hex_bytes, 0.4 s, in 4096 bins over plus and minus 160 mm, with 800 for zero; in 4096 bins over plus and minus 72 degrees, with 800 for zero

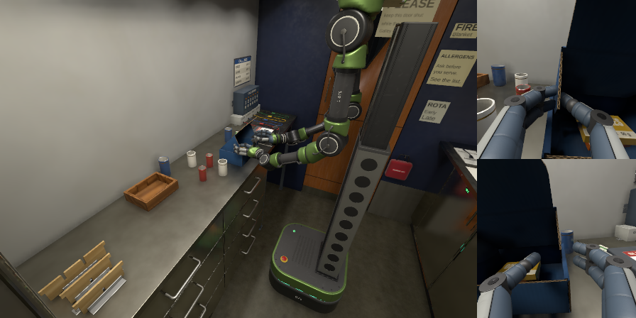R 132 579 1278, -90 1 44, 44 0 90, 49, tips 0 -33 145, 12 33 146, -12 33 146. L -4 579 1111, -88 0 47, 47 0 88, 0, tips 0 9 144, 12 -6 144, -12 -6 144. Base. Camera 1580, 1 51 86, 100 -2 0

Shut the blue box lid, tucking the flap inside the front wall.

A7E7006BD92B86E61E9BD8008008008008008008008008008028017FC800800800FFF800800800800800800800800800800800800
